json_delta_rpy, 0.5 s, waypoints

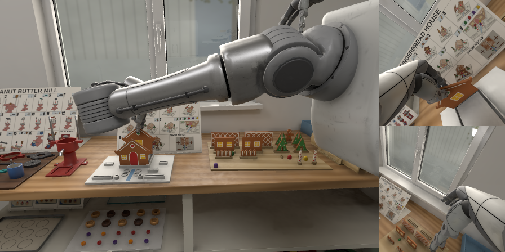R 539 -53 1395, 17 28 -94, 98 4 19, 104, tips 9 -10 133, 25 112 135, 7 113 135, -11 113 131. L 675 555 999, 11 22 -97, -98 20 -7, 2, tips 17 -42 134, 26 -60 136, 7 -60 135, -11 -46 61. Base. Camera -309 477 1281, 95 -15 -27, -16 -99 -2

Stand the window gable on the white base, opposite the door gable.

{"right": {"position": {"x": 0.0, "y": -0.1, "z": 0.0}}, "left": {"position": {"x": -0.3, "y": -2.1, "z": -9.0}, "rotation": {"roll": 0.9, "pitch": -0.4, "yaw": 0.5}, "grip": 0.00, "thumb": {"thumb_x": -2.0, "thumb_y": -14.0, "thumb_z": -5.0}, "index": {"index_x": -1.7, "index_y": 6.8, "index_z": -3.0}, "middle": {"middle_x": -0.7, "middle_y": 6.4, "middle_z": -2.9}, "ring": {"ring_x": 0.0, "ring_y": 0.6, "ring_z": -0.1}}, "base": {"forward": 0.1, "left": -0.2, "turn_left": 0.0}}
